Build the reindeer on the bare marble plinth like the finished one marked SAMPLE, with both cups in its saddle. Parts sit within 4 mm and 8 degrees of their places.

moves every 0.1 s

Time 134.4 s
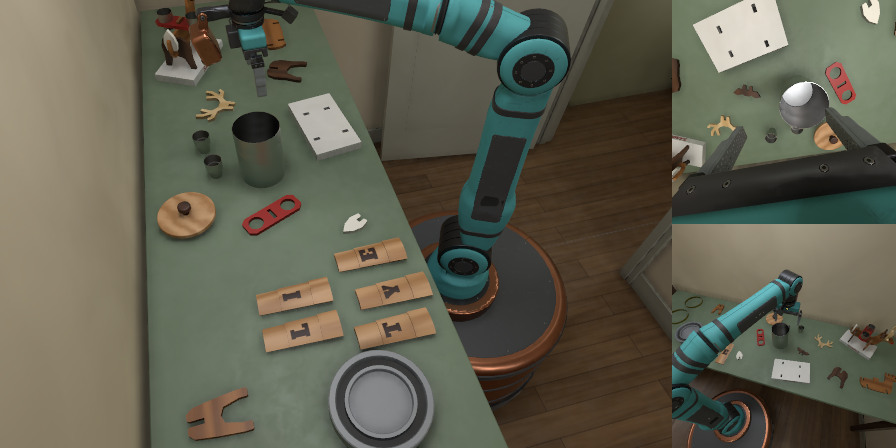C552 R457665479500600500528500404110

R501499499500500500492
R501500496
R500502491500501500485
R499505480500504500500
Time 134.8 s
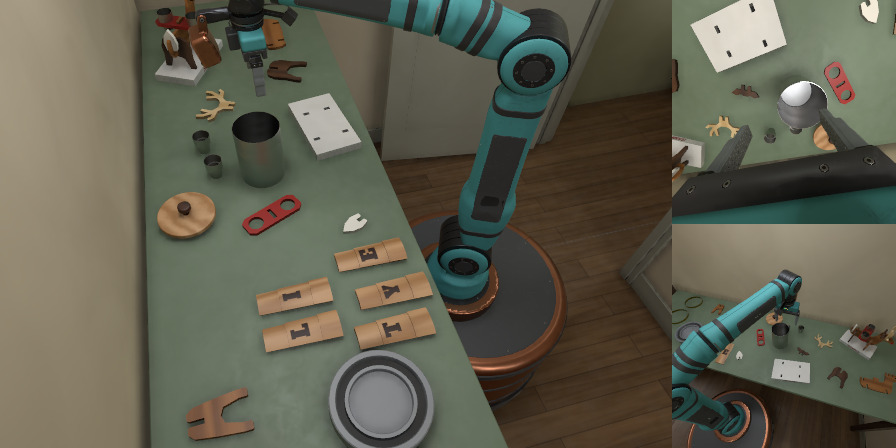C552 R456666477500600500527500404094

R497510467500506500492
R495515453500509500500
R494519441500512500492
R493520435500514501500
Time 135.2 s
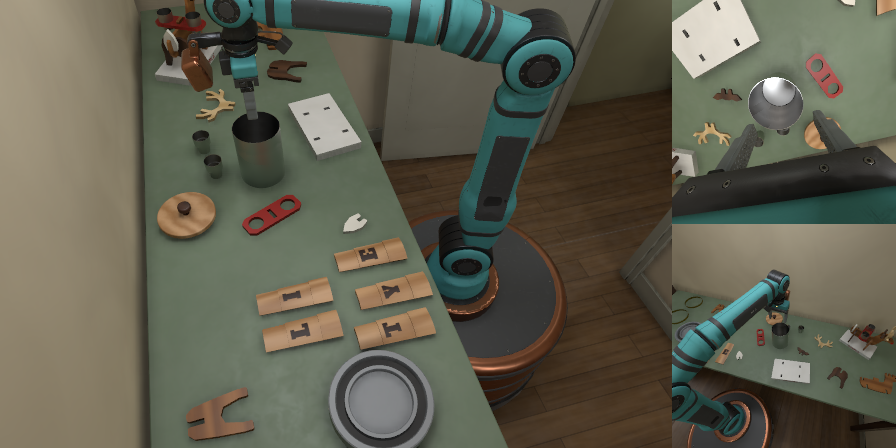C552 R454670464501600500518500402078

R494520432500516501500
R493520433500517501500
R494520433499518500500
R493520435499519500500
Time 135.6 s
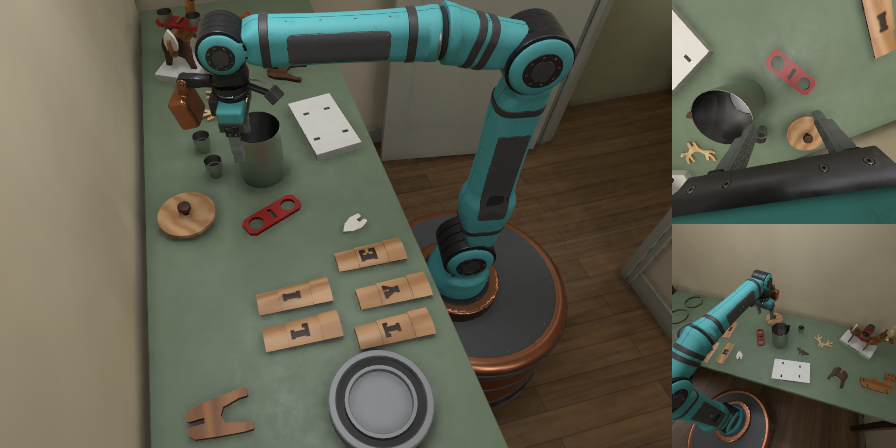C552 R451679437500600501495501400078

R494519435499519500500
R494519435499520500500
R494519436499520501500
R495519436499521500500
